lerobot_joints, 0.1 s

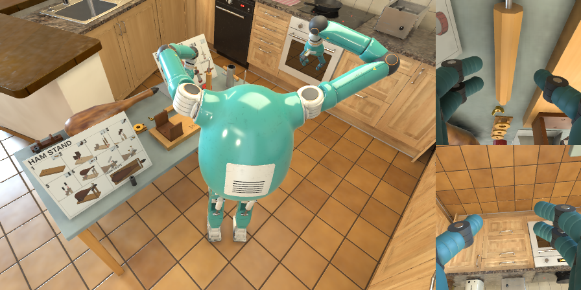R joints 111 96 -67 129 -79 106 -168, 353 -343 1178, 30 -28 -91, 72 70 2, 52, tips 0 -35 145, 12 34 146, -12 34 146. L joints 96 46 -109 59 -70 84 -106, 526 311 873, -27 23 -94, -68 -73 2, 51, tips 0 35 146, 12 -34 147, -12 -34 146. Torso joints 482. Base. Camera -724 159 1788, 66 -4 -75, -1 -100 5
{"right_j1.pos": 111.1, "right_j2.pos": 96.5, "right_j3.pos": -67.1, "right_j4.pos": 129.1, "right_j5.pos": -79.1, "right_j6.pos": 105.5, "right_j7.pos": -168.1, "right_grip.pos": 41, "right_thumb_x.pos": 0.0, "right_thumb_y.pos": -35.0, "right_thumb_z.pos": 145.3, "right_index_x.pos": 11.5, "right_index_y.pos": 33.7, "right_index_z.pos": 146.3, "right_middle_x.pos": -11.5, "right_middle_y.pos": 33.7, "right_middle_z.pos": 146.3, "left_j1.pos": 96.3, "left_j2.pos": 45.7, "left_j3.pos": -109.3, "left_j4.pos": 59.2, "left_j5.pos": -69.7, "left_j6.pos": 83.7, "left_j7.pos": -105.9, "left_grip.pos": 41, "left_thumb_x.pos": 0.0, "left_thumb_y.pos": 35.0, "left_thumb_z.pos": 145.8, "left_index_x.pos": 11.5, "left_index_y.pos": -33.6, "left_index_z.pos": 146.5, "left_middle_x.pos": -11.5, "left_middle_y.pos": -33.6, "left_middle_z.pos": 146.4, "t1.pos": 481.9, "forward.pos": 0.0, "left.pos": 0.0, "turn_left.pos": 0.0}

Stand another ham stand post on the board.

{"right_j1.pos": 111.2, "right_j2.pos": 96.4, "right_j3.pos": -67.0, "right_j4.pos": 129.1, "right_j5.pos": -79.0, "right_j6.pos": 105.6, "right_j7.pos": -168.0, "right_grip.pos": 41, "right_thumb_x.pos": 0.0, "right_thumb_y.pos": -35.3, "right_thumb_z.pos": 145.4, "right_index_x.pos": 11.5, "right_index_y.pos": 33.6, "right_index_z.pos": 146.4, "right_middle_x.pos": -11.5, "right_middle_y.pos": 33.6, "right_middle_z.pos": 146.4, "left_j1.pos": 95.5, "left_j2.pos": 46.8, "left_j3.pos": -109.5, "left_j4.pos": 60.9, "left_j5.pos": -70.3, "left_j6.pos": 82.3, "left_j7.pos": -105.4, "left_grip.pos": 41, "left_thumb_x.pos": 0.0, "left_thumb_y.pos": 35.0, "left_thumb_z.pos": 145.9, "left_index_x.pos": 11.5, "left_index_y.pos": -33.7, "left_index_z.pos": 146.5, "left_middle_x.pos": -11.5, "left_middle_y.pos": -33.7, "left_middle_z.pos": 146.4, "t1.pos": 481.9, "forward.pos": -0.1, "left.pos": 0.1, "turn_left.pos": 0.0}
